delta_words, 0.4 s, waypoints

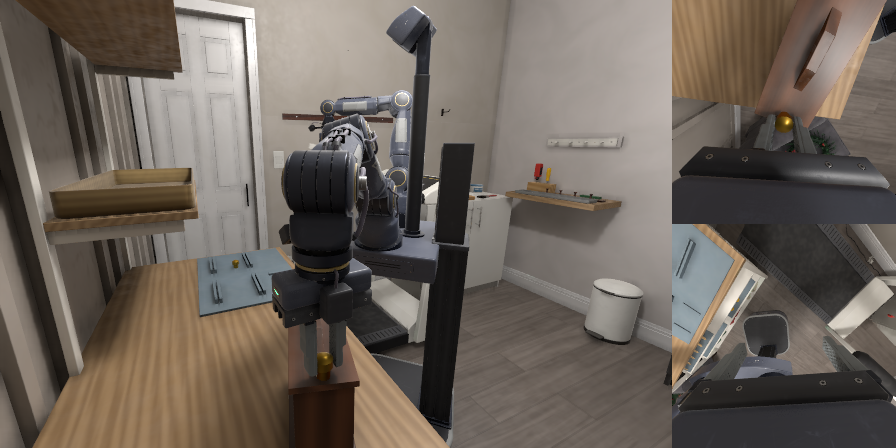R -32 76 1435, 0 100 0, 36 0 93, 110. L -16 264 336, 0 100 0, 88 0 47, 25. Base. Camera 471, 0 25 97, 100 0 0

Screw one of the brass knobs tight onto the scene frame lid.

R right 0 tipaway 0 L left 1 cw 17 open 15 B500500500
